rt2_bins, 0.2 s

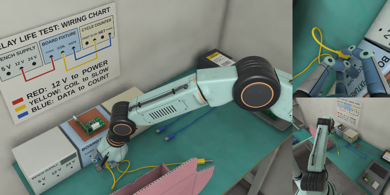R 521 485 848, 24 16 -96, 97 -6 23, 20, tips 0 28 100, 11 3 143, -14 2 143. Base. Camera -18 764 1681, 57 -48 -67, -64 -77 0

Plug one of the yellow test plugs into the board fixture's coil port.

0 131 118 130 129 130 131 226 128 128 128 128 128 128 128 128 128 128 128 128
